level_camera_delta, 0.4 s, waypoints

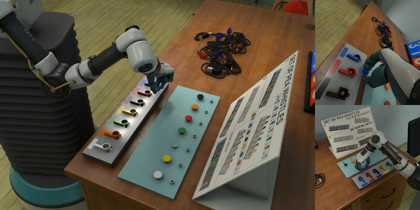R 1 639 819, 3 100 4, 50 -5 87, 18, tips 15 30 124, 23 63 125, 6 63 125, -10 41 61, -21 40 55. Camera 701, 0 66 75, 100 0 0

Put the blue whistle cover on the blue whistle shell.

R488506552501490501486t500503499i500498500m500498499r500500500l500500500
